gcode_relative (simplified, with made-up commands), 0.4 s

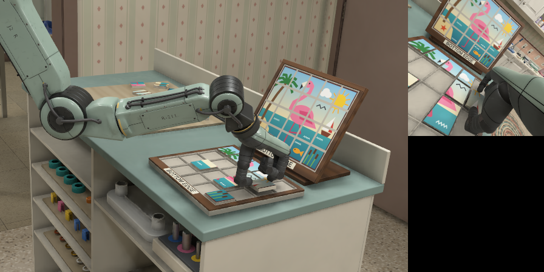R 700 -54 30, 0 0 -100, 93 38 0, 27, tips 22 25 129, 23 88 131, 8 54 76, -14 51 68. Base. Camera 377 -1286 611, 14 93 -35, 99 -12 7

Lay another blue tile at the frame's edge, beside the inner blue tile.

G91 G1 X-0.5 Y-0.3 Z-9.4 A0.0 B0.0 C0.0 S11.6
